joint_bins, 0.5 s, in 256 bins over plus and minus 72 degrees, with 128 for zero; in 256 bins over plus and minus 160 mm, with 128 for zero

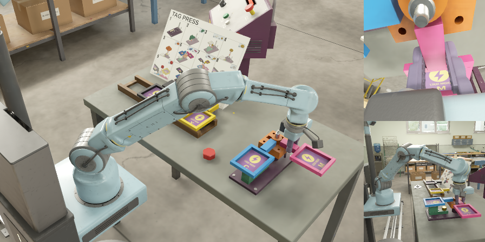R joints 54 48 23 65 -42 84 -146, 523 -432 98, 0 0 -100, 100 1 0, 23. Torso joints 455. Base. Camera -394 -836 952, 56 55 -62, 70 -72 0

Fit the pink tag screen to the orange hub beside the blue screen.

128 128 128 128 128 128 128 132 128 128 128 128
